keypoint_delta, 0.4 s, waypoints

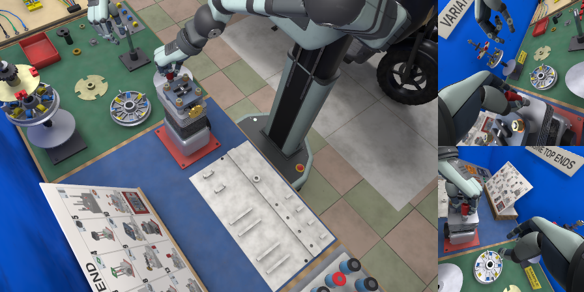R -237 577 637, 33 94 -8, -23 0 -97, 14, tips 12 21 104, 13 58 105, 5 37 62, -9 34 55. L -109 629 563, -5 100 1, 99 5 11, 7, tips 12 -24 105, 13 -50 105, 5 -38 54, -9 -36 48. Base. Camera 880, 3 88 48, 100 -4 0

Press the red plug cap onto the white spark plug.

R500500500499500495501501504t500500500i501500500m500500499r500500500 L501515500494499498508500500t503474490i505523489m500500500r500500499 B500500500
